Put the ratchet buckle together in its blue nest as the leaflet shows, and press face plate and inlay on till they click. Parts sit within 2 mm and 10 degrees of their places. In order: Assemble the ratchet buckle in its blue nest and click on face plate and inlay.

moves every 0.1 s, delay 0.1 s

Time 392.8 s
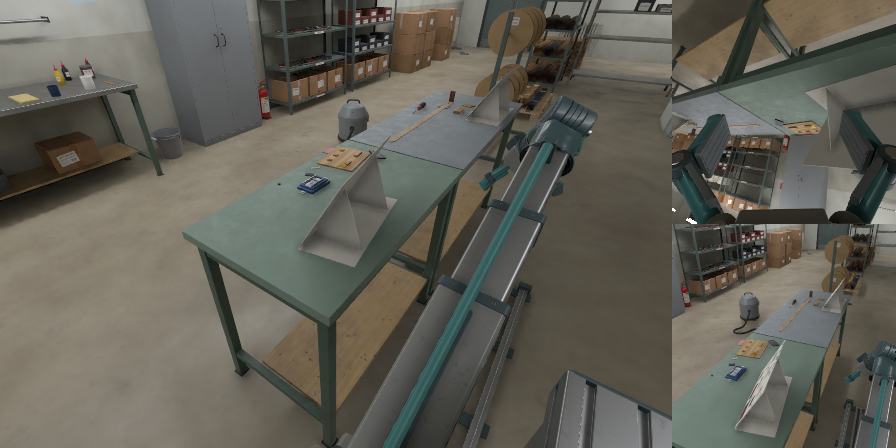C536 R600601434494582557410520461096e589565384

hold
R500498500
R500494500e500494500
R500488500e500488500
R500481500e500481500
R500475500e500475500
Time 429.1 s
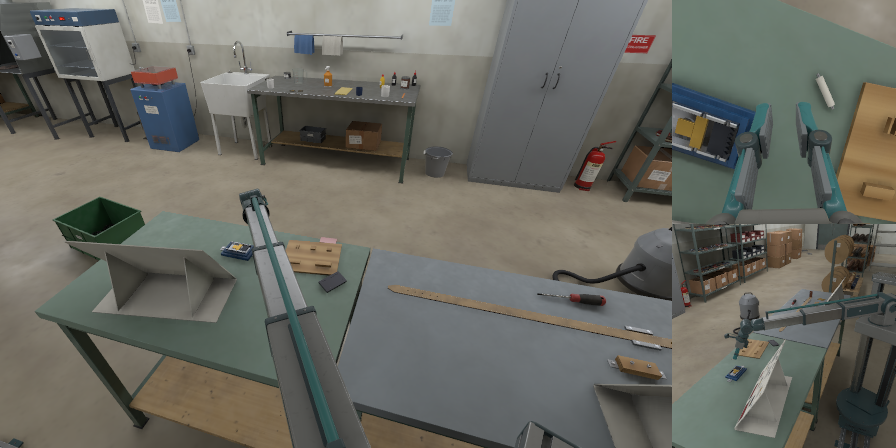C536 R427704511497594534598497517022e437648469

R524513514490475499500
R514513508494485499500
R507511504496491499500
hold
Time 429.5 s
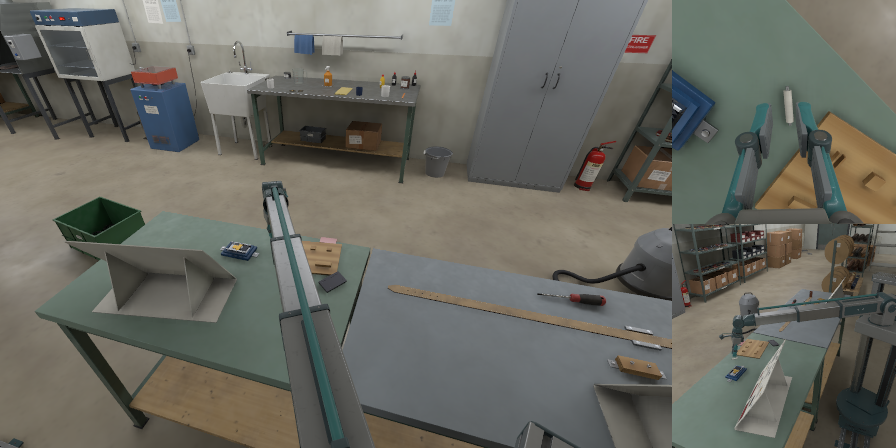C536 R437707517490598518588499548022e449650482

hold
hold
hold
R500504500
R500509500
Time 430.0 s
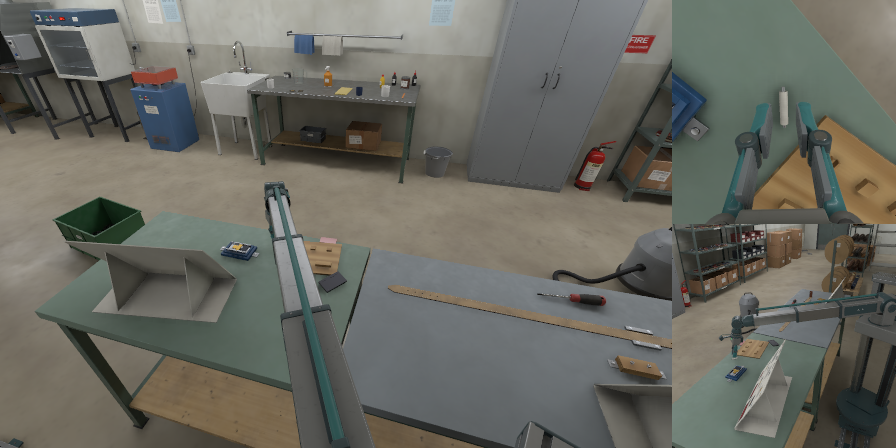C536 R438709517491598516586500551022e449651484

R500514499
R500517500
R500515500
R499511500
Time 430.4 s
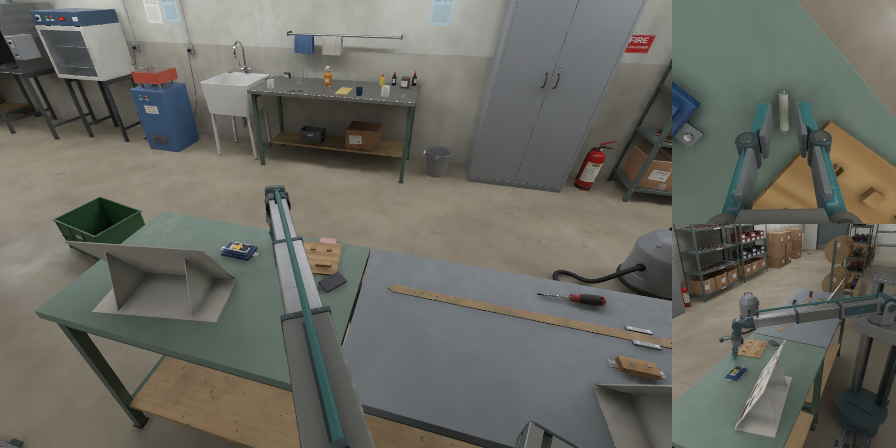C536 R438713517491598516586500551022e449654484

R500506500
hold
hold
R500500500500500500485
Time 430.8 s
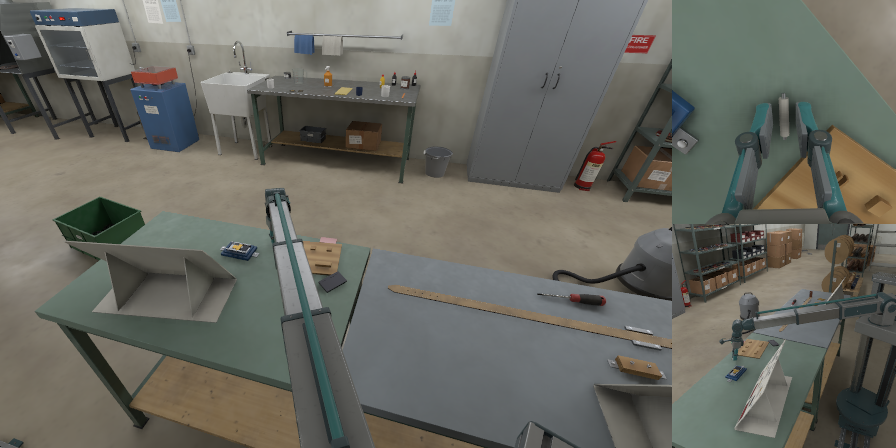C536 R438715517491598516586500551022e449657484

hold
hold
hold
hold
hold
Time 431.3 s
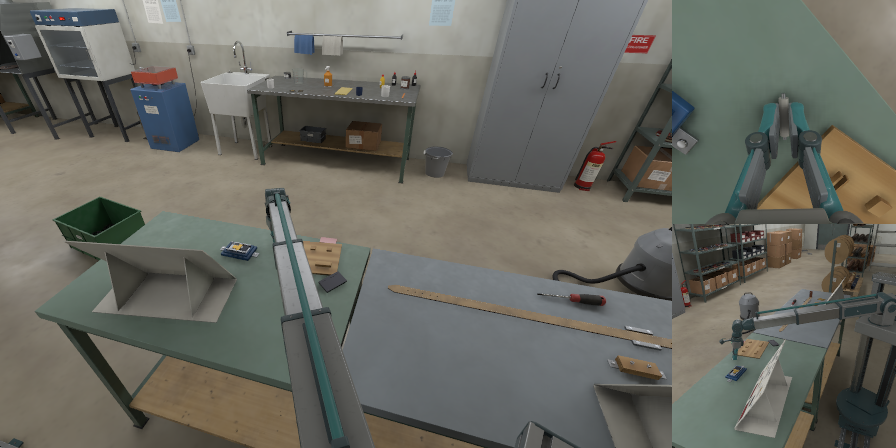C536 R437715517491598516586500551009e449657484

hold
hold
R500491500501501501500
R497481499503503501500
R485469495508510502500
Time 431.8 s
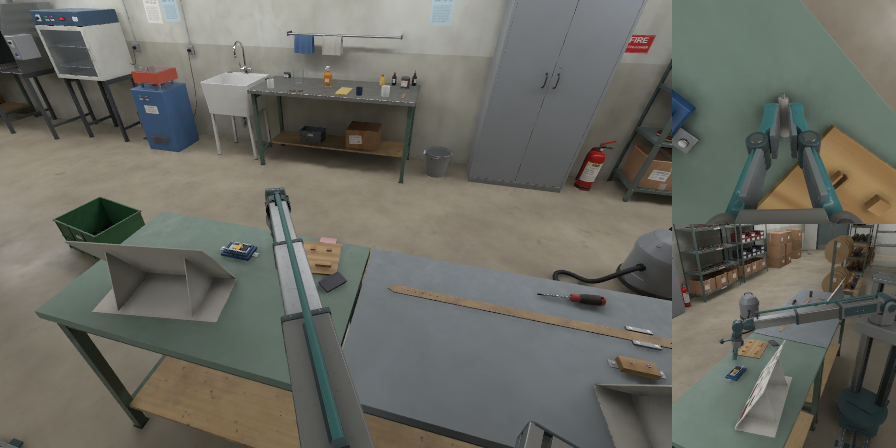C536 R437714517490598517586500551008e449656484

R469465490513518504500
R450471484514526506500
R436482481512533507500
R428492481505537504500
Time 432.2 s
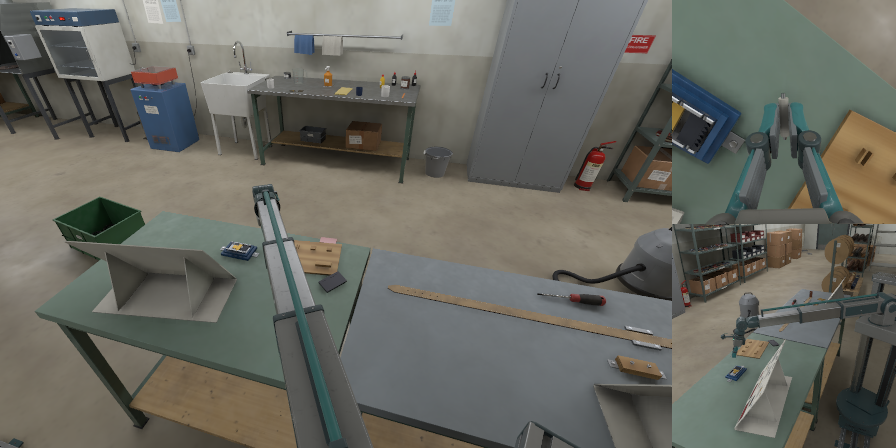C536 R427704514491595531595499532008e442649475

R425498482497538499500
R430502484490535493500
R438505486486531489500
R453509490487523488500
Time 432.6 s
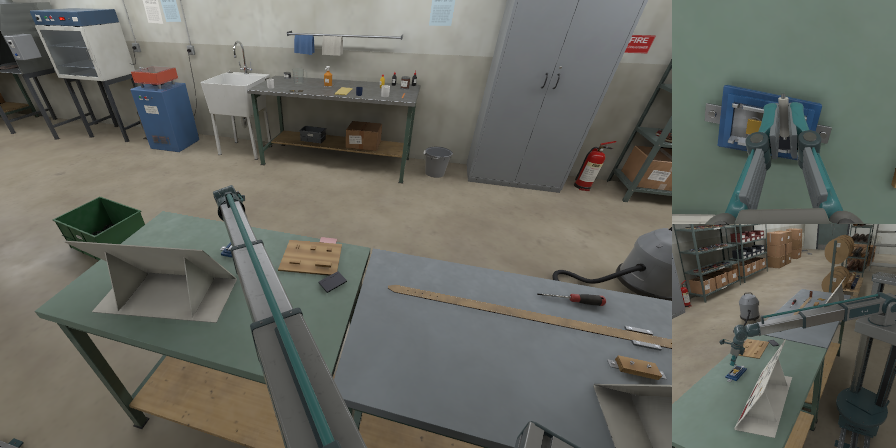C536 R404703508505596529600497492008e415647468

R467511493490516490500
R481511496493509493500
R492510498496505496500
R497506499497503498500
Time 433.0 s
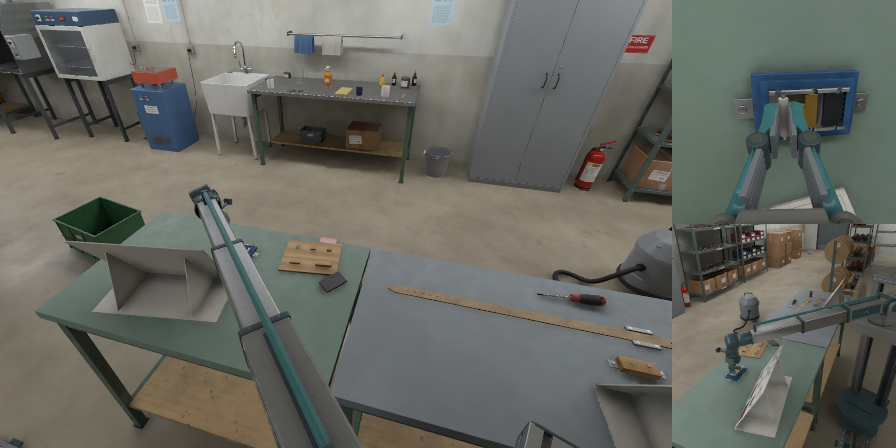C536 R393707506520597516596484475008e395649475

hold
hold
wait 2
R499502501
R499504501
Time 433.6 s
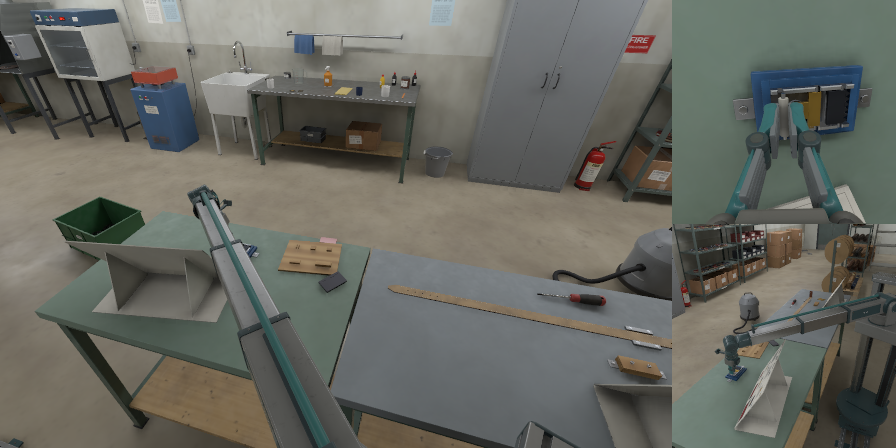C536 R393708506522597514595483474008e393651476

R499506501
R500507500
R500505500
hold
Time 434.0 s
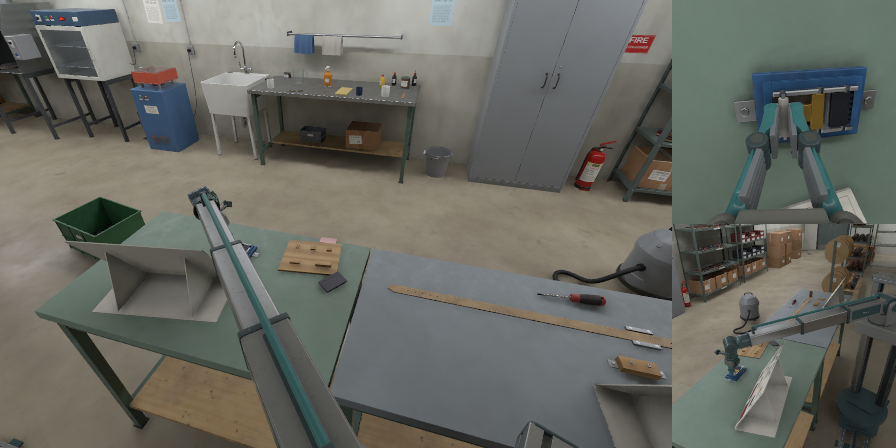C536 R392709506521597514595483474008e392652476

hold
hold
R500500500500500500506
hold
hold
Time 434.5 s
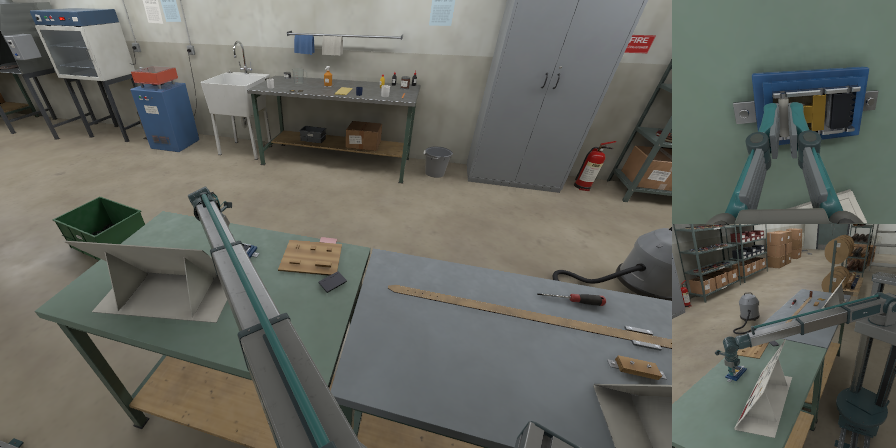C536 R392710506521597514595483474008e392653476

hold
hold
hold
R504491498502500501500
R511483495505501503540
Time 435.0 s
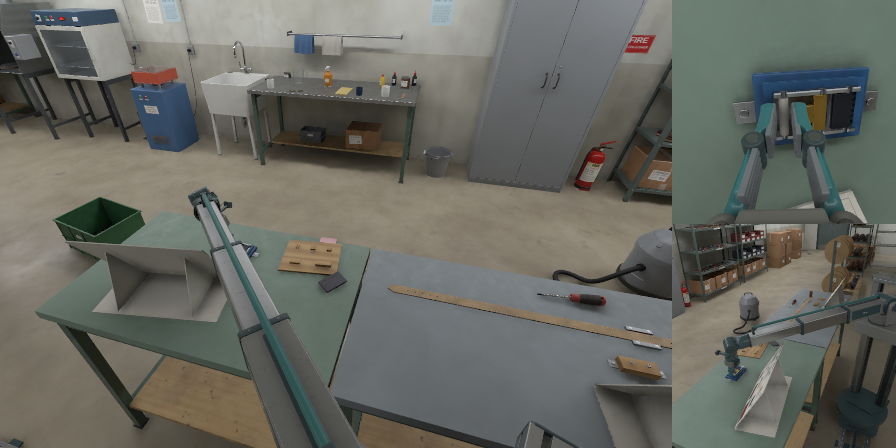C536 R392710506521597514595483474014e392653476

R530479486513503508540
R551482476521505514540
R568488468527507521540
R577493465530510526536
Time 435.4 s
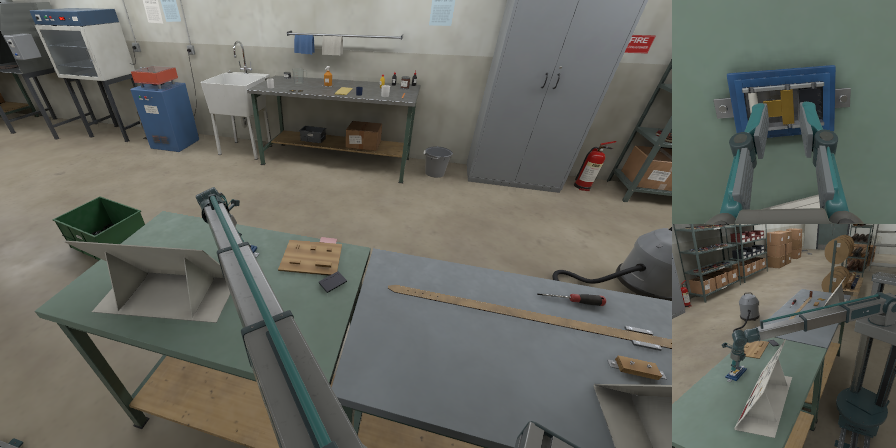C536 R403704501513595528595496469036e403648467

R579496464527515530500
R579498464523519532500
R579499465515522531500
R579499466508524529500
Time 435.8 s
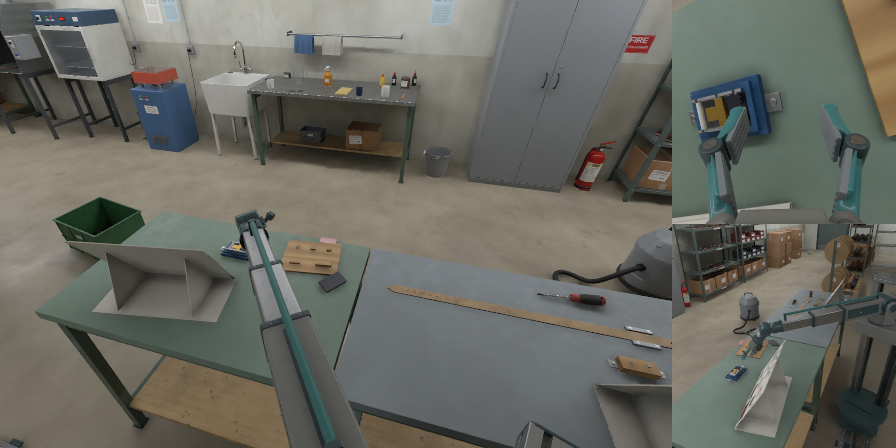C536 R428703490490584554583537458065e439652439

R578500467502524522500
R577500467497523514500
R575500467494520503500
R575500467492517492500
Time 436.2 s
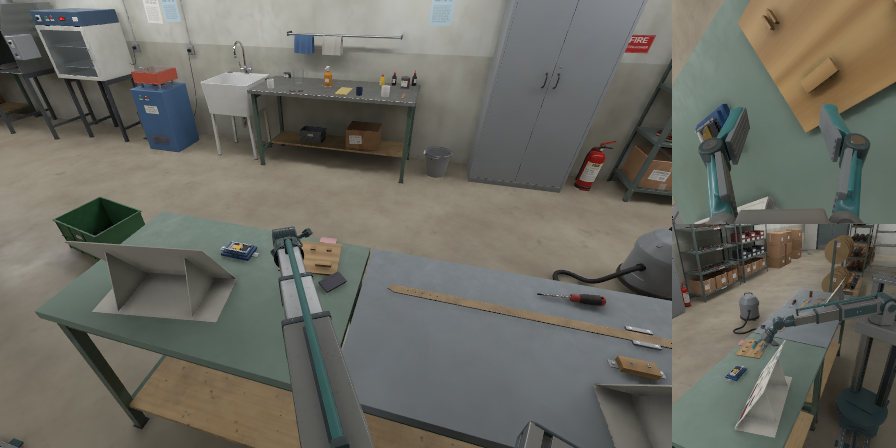C536 R454703479486579560558555441065e466655422

R574502467492514481500
R573503468492512472500
R569504470493510468500
R563506473494508468500
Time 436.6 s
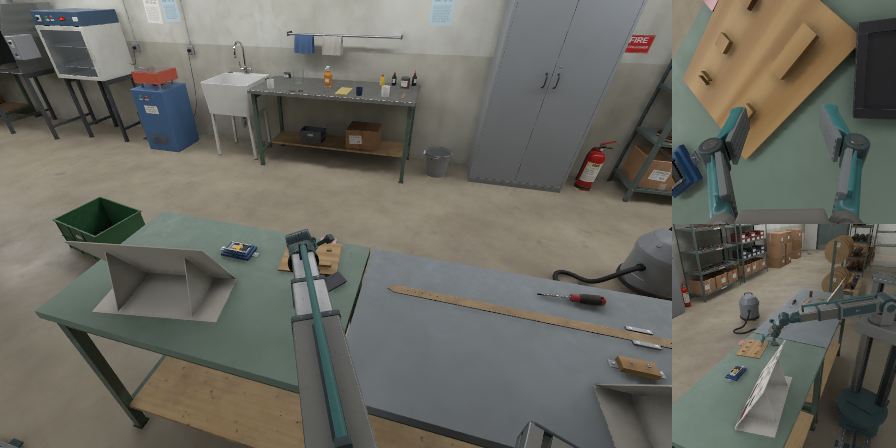C536 R478704468510584553557539428065e476652415

R550507479496506474500
R536509485497504480500
R522509491498502486500
R511509495498501491500
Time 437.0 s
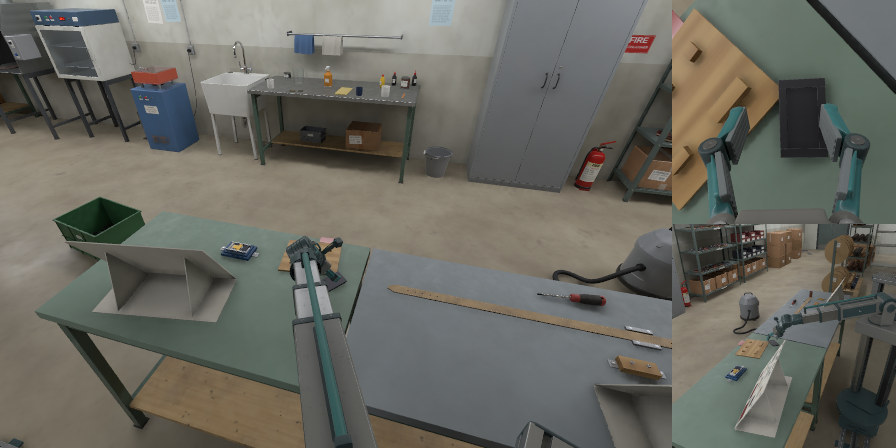C536 R493706462536580548560520423065e478656410

R505506498499500495500
hold
hold
R500500500
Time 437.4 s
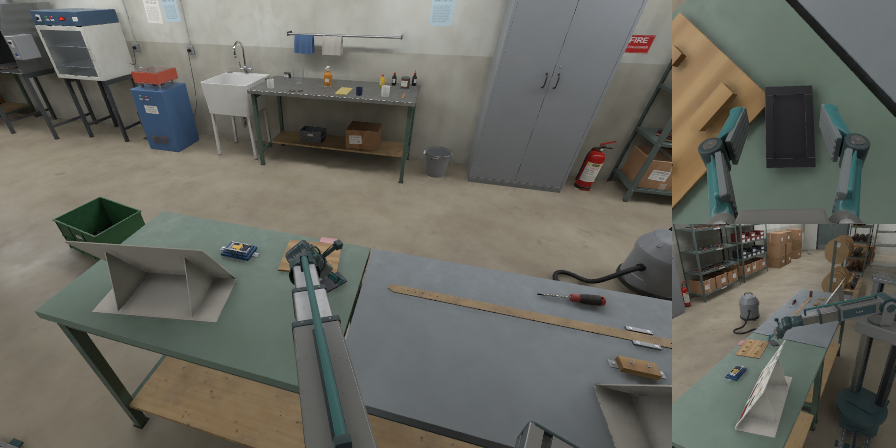C536 R496708461541578547561515422065e477659410

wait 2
R501504500
R501508500
R502514499
R502516499501500501500
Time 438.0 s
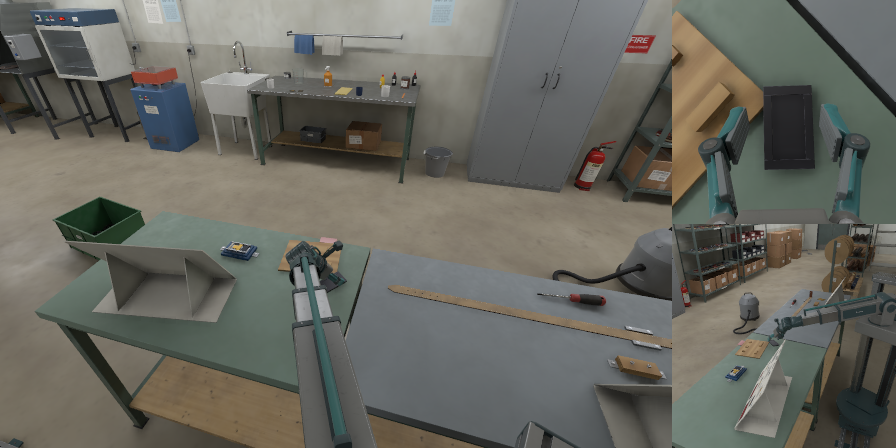C536 R496710461541578547561515422065e477660410

R501515500
R501511500
R500507500
hold
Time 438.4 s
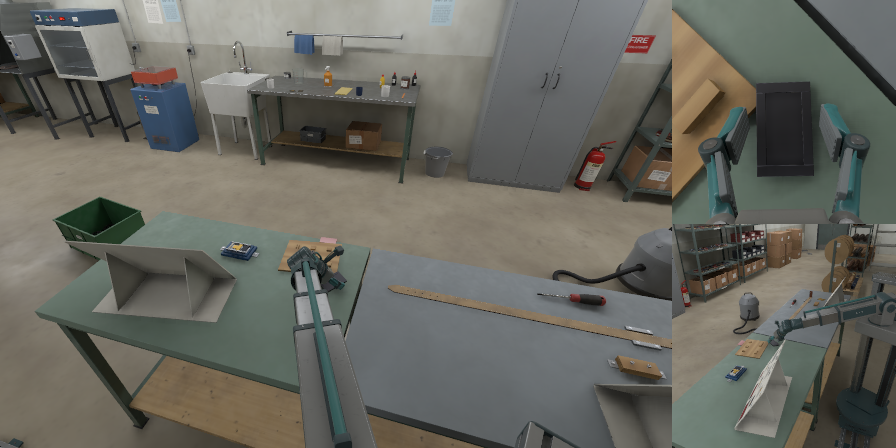C536 R496714461540578548561516422065e478664409

hold
R500501500500500500478
hold
hold
hold
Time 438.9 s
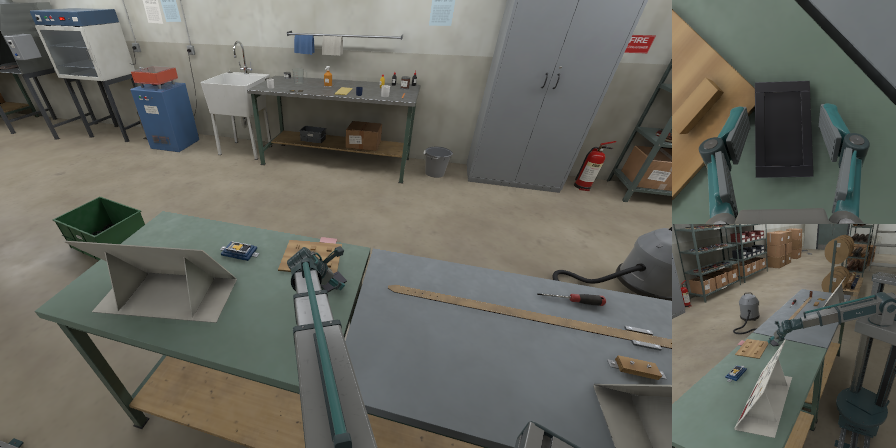C536 R496715460541578548561516422062e478665410

hold
hold
hold
hold
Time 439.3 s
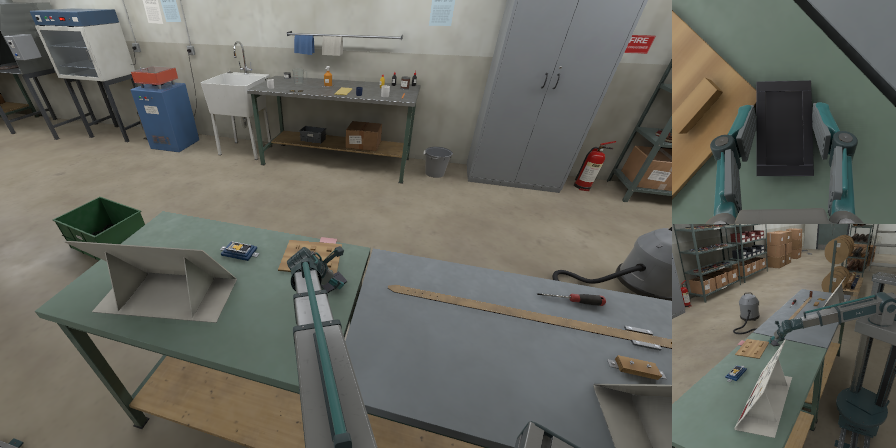C536 R496714460541578548561516422052e478664410

R499491501501500501500
R496480503501498502500
R481471510499490502500
R463469517497479501500
R445475527496467499500
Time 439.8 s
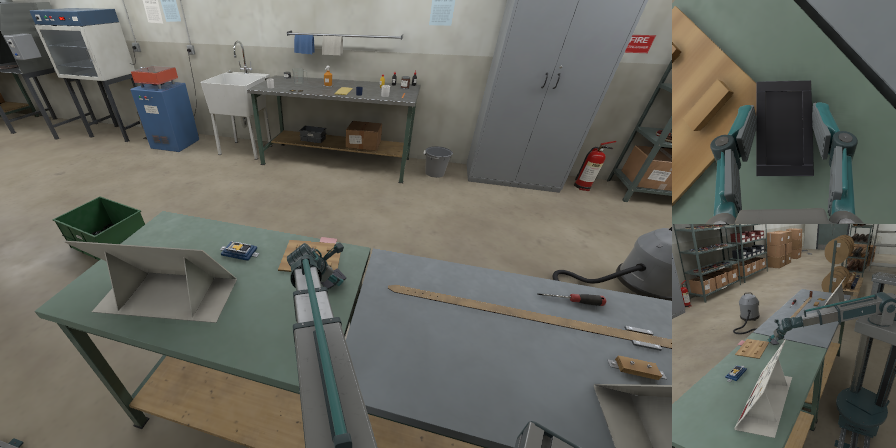C536 R495710461538578549563517424052e478660409

R434483532495459498500
R429489534496453497500
R426494535497450497500
R425497535498448497500
